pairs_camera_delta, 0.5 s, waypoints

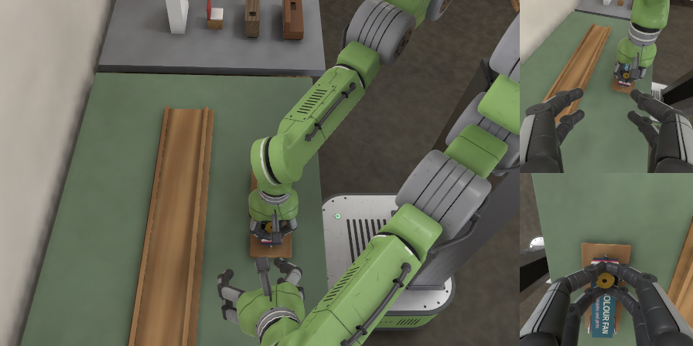R 23 115 970, -2 54 84, -100 5 -6, 0, tips 20 -5 144, 18 4 145, -18 4 145, -18 -5 145. L -6 175 759, -19 -20 96, 97 -20 16, 67, tips 18 42 147, 18 -41 147, -18 -42 147, -18 42 146. Base. Camera 931, 3 -55 -84

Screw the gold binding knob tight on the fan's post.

R: position x=+1 y=+1 z=+0 rotation rx=-0.9 ry=+15.1 rz=+23.9 thumb thumb_x=-1 thumb_y=+8 thumb_z=-2 index index_x=+0 index_y=-14 index_z=-5 middle middle_x=+0 middle_y=-14 middle_z=-6 ring ring_x=+0 ring_y=+14 ring_z=-6 | L: position x=+1 y=+0 z=+0 rotation rx=-0.3 ry=+0.2 rz=+0.4 grip=+1 thumb thumb_x=+0 thumb_y=+0 thumb_z=+0 index index_x=+0 index_y=+0 index_z=+0 middle middle_x=+0 middle_y=+1 middle_z=+0 ring ring_x=+0 ring_y=-1 ring_z=+0 | base forward=+0 left=+0 turn_left=+0.0
